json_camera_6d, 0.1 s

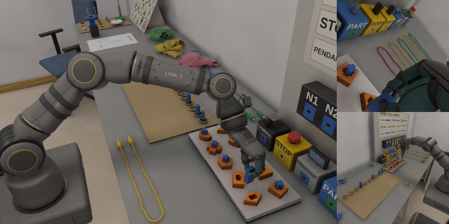R 201 141 700, 9 83 55, 47 45 -76, 7, tips 12 29 104, 20 49 106, 5 49 105. Base. Camera 635, -7 -82 -56
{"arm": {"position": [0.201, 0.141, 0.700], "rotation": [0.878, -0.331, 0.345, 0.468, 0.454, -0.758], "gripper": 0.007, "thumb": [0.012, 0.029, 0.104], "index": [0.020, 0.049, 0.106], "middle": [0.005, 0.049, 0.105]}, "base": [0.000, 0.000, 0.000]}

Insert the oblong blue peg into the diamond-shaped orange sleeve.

{"arm": {"position": [0.209, 0.165, 0.686], "rotation": [0.909, -0.298, 0.292, 0.407, 0.474, -0.781], "gripper": 0.000, "thumb": [0.014, 0.040, 0.101], "index": [0.019, 0.045, 0.103], "middle": [0.005, 0.044, 0.103]}, "base": [0.000, 0.000, 0.000]}
